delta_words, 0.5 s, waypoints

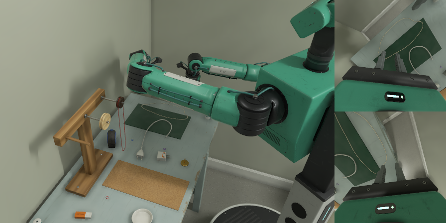R 135 1005 1365, -12 99 1, 59 6 81, 28. L -48 963 1346, 29 95 11, 34 0 -94, 28. Base. Camera 1882, 2 63 78, 100 -3 0

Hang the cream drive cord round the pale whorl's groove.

R left 27 down 20 near 5 tipnear 1 cw 3 tipright 6 L left 16 down 51 away 13 tipnear 2 cw 3 tipleft 5 B500500499
